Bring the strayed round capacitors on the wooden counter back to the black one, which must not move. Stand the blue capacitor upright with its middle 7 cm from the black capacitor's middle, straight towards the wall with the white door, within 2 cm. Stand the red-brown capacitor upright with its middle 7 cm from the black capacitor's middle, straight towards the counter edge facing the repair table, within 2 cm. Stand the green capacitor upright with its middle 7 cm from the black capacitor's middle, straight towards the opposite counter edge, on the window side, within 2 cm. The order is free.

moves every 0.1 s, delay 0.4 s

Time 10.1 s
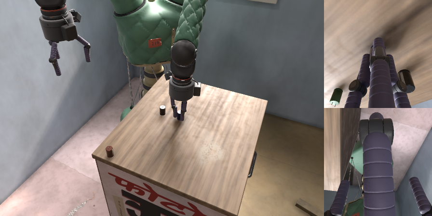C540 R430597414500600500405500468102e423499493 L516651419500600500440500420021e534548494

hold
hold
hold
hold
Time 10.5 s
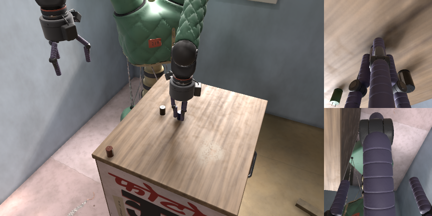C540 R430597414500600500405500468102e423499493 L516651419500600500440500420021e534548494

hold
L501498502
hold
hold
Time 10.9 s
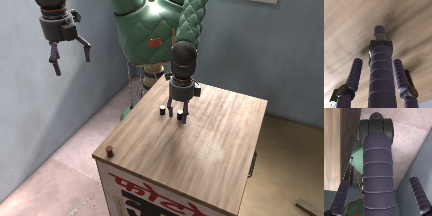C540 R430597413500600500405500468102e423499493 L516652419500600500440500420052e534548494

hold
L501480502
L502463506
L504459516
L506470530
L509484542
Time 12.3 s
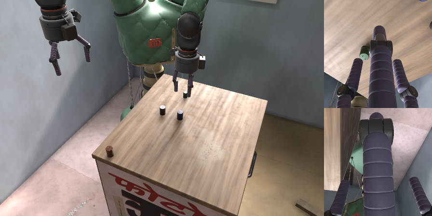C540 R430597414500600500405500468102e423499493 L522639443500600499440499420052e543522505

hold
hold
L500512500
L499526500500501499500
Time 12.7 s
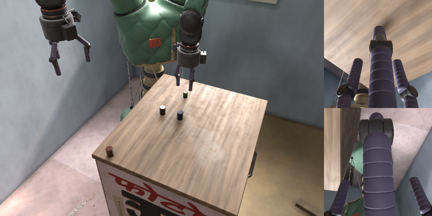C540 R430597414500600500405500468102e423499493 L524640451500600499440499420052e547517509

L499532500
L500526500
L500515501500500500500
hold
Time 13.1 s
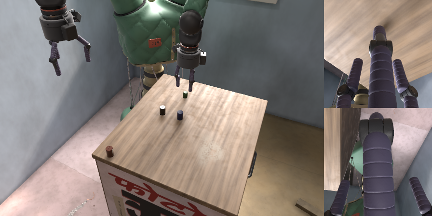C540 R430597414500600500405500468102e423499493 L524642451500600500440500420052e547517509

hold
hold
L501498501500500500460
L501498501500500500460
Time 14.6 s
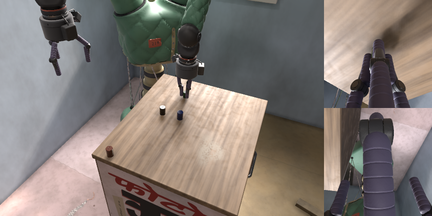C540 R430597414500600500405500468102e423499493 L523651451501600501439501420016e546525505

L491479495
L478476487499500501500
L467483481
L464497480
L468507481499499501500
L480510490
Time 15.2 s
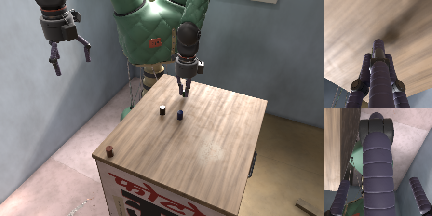C540 R430597413500600500405500468102e423499493 L522649450501600500439501420016e545523505

hold
hold
L501498501500500500500
hold
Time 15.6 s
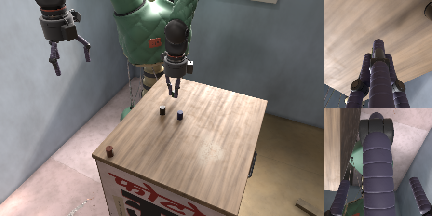C540 R430597413500600500405500468102e423499493 L510646443500600500440500420016e537526503

hold
L500506500
L500512500500501499500
L500512501
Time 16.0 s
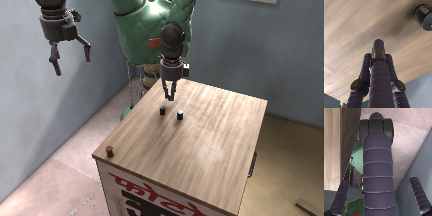C540 R430597414500600500405500468102e423499493 L508648442499600499440499420016e535528502

Le499504493
hold
hold
hold
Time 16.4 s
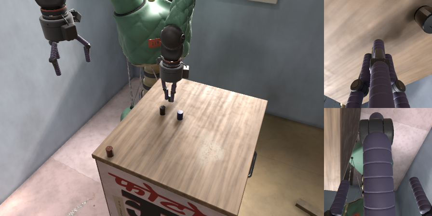C540 R430597414500600500405500468102e423499493 L508650442500600500440500420016e535530501

hold
L500499502500500501535
hold
hold
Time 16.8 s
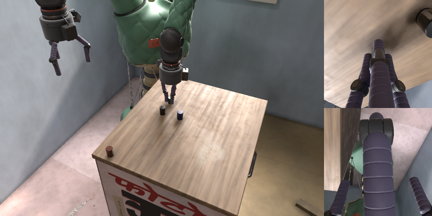C540 R430597414500600500405500468102e423499493 L508651442501600500439500420016e534530500

hold
L501498500
hold
hold
hold
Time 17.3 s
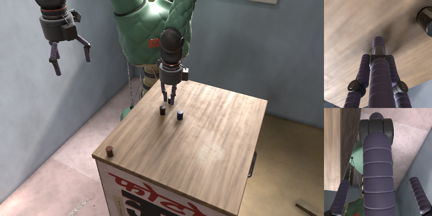C540 R430597414500600500405500468102e423499493 L508652442500600500439500420031e535530500

R509510491499500500460 L501479501
R517523481499500500460 L502461502
R526535472499500500460 L508447504
R529539468498500500460 L516447510
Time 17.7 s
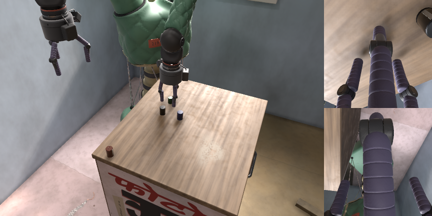C540 R430597414500600500405500468102e423499493 L508652442500600500439500420051e535530500

R531541467497500500461 L527452517
R531542466 L537459522
R530542466497500500500 L543467526
R530542465497500500500 L546472526500499499500
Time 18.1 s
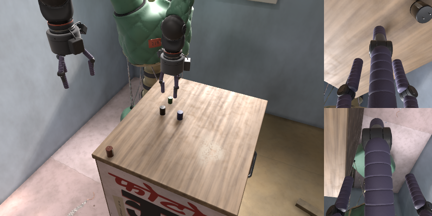C540 R436606406500600500405500468082e425505487 L509639442500600500439499420051e536523503

R531542465497500500500 L543477525
R530541466497500500500 L538482522
R528538469497500500500 L525489515501500500500
R523532474497500500500 L513494508
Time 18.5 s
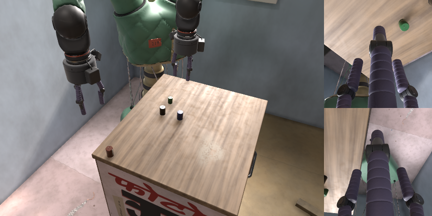C540 R446621394500600497405499468062e433520475 L522625449500600499439499420051e545509512

R515520483
R507509492
hold
hold
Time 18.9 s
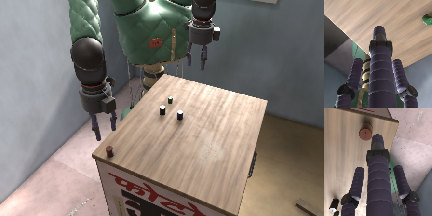C540 R456636382500600495405499468051e442540466 L534620456500600499440499420051e554502520

hold
L500499501
hold
R500497502
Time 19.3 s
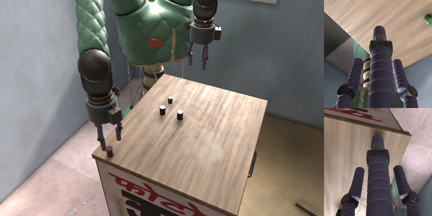C540 R459640378500600494405498468051e446549464 L535620456500600500440500420051e554502520

R500496502
R500496502
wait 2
R500513500
R500526498499499500500
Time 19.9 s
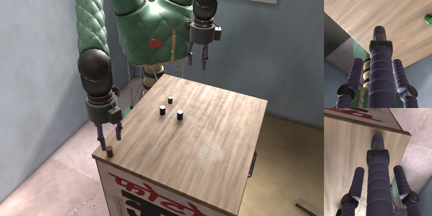C540 R459640378500600494405498468051e446549464 L535620456500600500440500420051e554502520

R500533498 L500499501
R500526498
R500515500
hold
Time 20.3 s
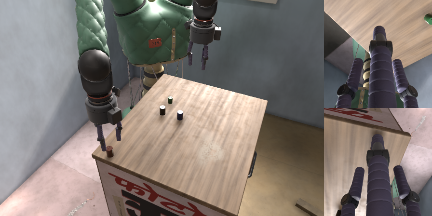C540 R459642378500600494405498468051e446549464 L535620456500600500440500420051e554502520

hold
hold
hold
hold
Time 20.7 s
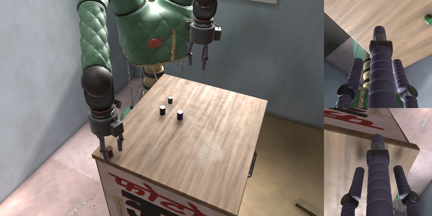C540 R459651377500600493406498467051e447559463 L535620456500600500440500420051e554502520

hold
R501498502
hold
hold
R500498502500500500460
R500498502500500500460
R500498502500500500460
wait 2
R500498502500500500460
R500498502500500500471
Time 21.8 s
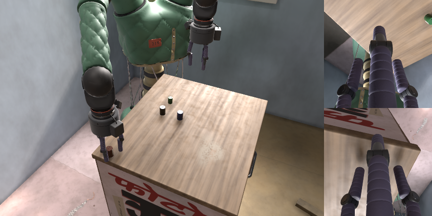C540 R459651377500600493406498467051e448559463 L535620456500600500440500420051e554502520

hold
hold
hold
hold
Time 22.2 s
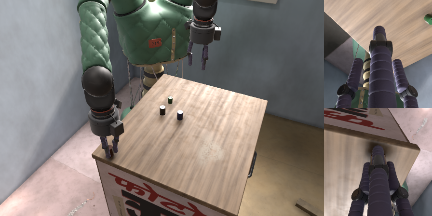C540 R459651377500600493406498467020e448559463 L535620456500600500440500420051e554502520

hold
R505487507
R512478514
R525474527
R536480539
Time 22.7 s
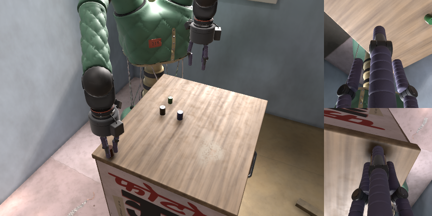C540 R459651377500600493406498467020e448559463 L535620456500600500440500420051e554502520

R544489547
R546494548501501500500
R546499549
R545502548
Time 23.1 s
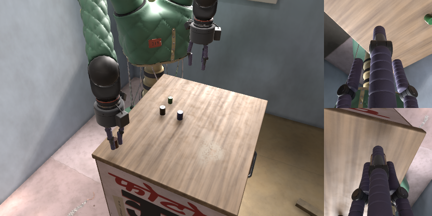C540 R465645383500600493406498467020e447549464 L534620456500600500440500420051e554502520

R540507544
R533510536
R521508523501500499500
R510503511
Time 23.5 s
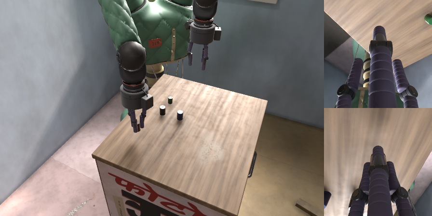C540 R481644399500600493405498468020e451535469 L535620456500600500440500420051e554502520

hold
hold
hold
hold
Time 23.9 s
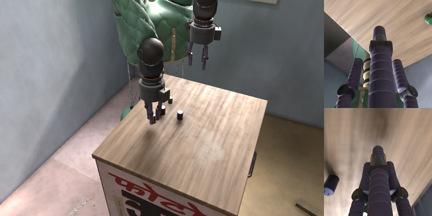C540 R492647410500600494405498468020e457531472 L535620456500600500440500420051e554502520

hold
hold
R499499500
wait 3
R500505501
R500512501500499501500
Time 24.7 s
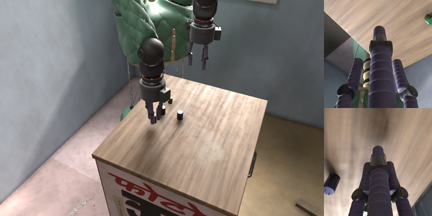C540 R492648410501600494405499468020e457531472 L535620456500600500440500420051e554502520

R500512501
hold
hold
hold
R500499501500500500531
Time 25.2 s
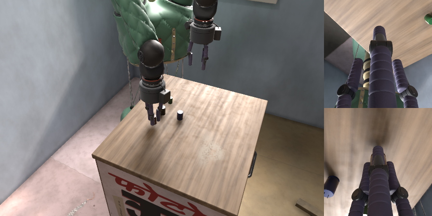C540 R492650410500600494405499468020e457532471 L535620456500600500440500420051e554502520

hold
hold
hold
hold
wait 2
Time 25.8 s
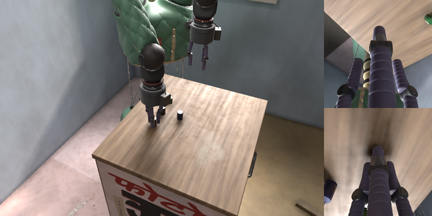C540 R492651410500600494405498467020e458534471 L535620456500600500440500420051e554502520

hold
hold
hold
R499479503
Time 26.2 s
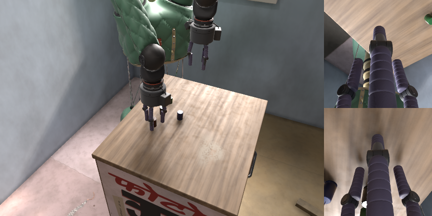C540 R492652410500600494406498467051e458534471 L535620456500600500440500420051e554502520

R499460505
R497442510
R495438518
R491439528
R489444536
R487455540
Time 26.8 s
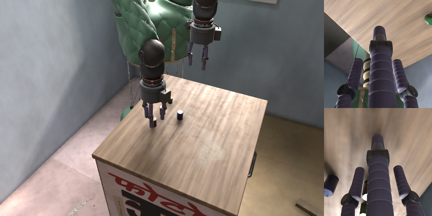C540 R492646410500600494405498467051e457530473 L535620456500600500440500420051e554502520

R488466538
R491481527
hold
hold
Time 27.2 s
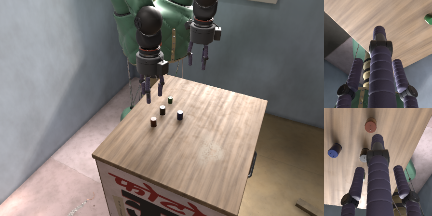C540 R490625419500600494406498467051e452512482 L535620456500600500440500420051e554502520

hold
hold
hold
hold
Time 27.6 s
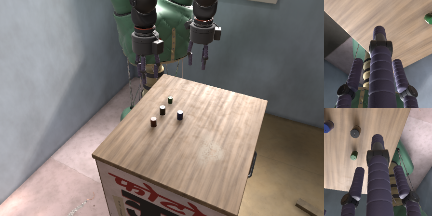C540 R487617429500600494405498467051e447503490 L535620456500600500440500420051e554502520

hold
hold
R500498501
hold
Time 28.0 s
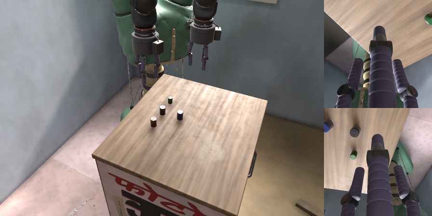C540 R487617429500600494405498467051e447503490 L535620456500600500440500420051e554502520

hold
hold
hold
hold
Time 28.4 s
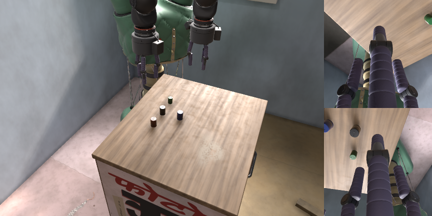C540 R487617429500600494405498467051e447503490 L535620456500600500440500420051e554502520

hold
hold
hold
hold
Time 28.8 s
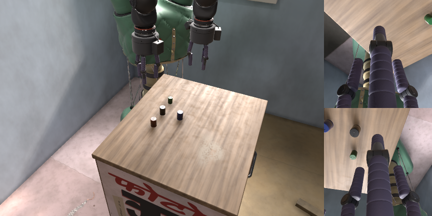C540 R487617429500600494405498467051e447503490 L535620456500600500440500420051e554502520

done
